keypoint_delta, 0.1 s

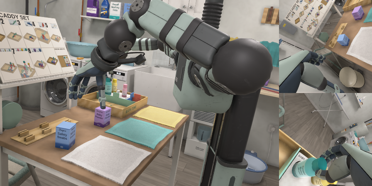R -161 333 1550, 6 99 9, -78 -1 63, 23, tips 11 20 104, 21 56 105, 4 55 104, -9 36 46. L -107 195 613, 0 100 0, 77 0 -63, 81, tips 13 10 103, 18 -89 104, 3 -89 105, -11 -90 102. Base. Camera 480, 3 25 97, 99 -12 0

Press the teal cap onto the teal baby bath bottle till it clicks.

R500501500489500511512501492t504528490i497485495m500488495r500500500 L500500500500501500500501500 B500500500
